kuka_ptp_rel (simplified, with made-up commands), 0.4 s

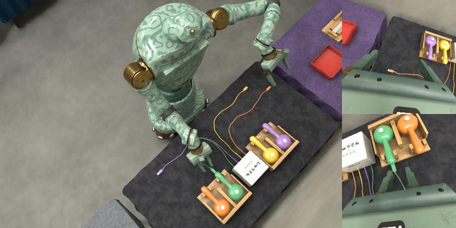R joints 37 -9 3 115 132 119 -46, 605 -227 80, 65 -1 -76, -3 -100 -2, 34. L joints 65 75 -42 141 -164 106 34, 502 332 199, 69 13 -71, 18 -98 -1, 110. Torso joints 206. Base. Camera 758 -466 1518, -31 18 -93, 62 78 -6

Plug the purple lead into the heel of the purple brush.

R: PTP_REL {A1 -1.41, A2 -0.71, A3 -1.10, A4 5.70, A5 -15.67, A6 6.70, A7 6.04}
R: GRIP(40.4)
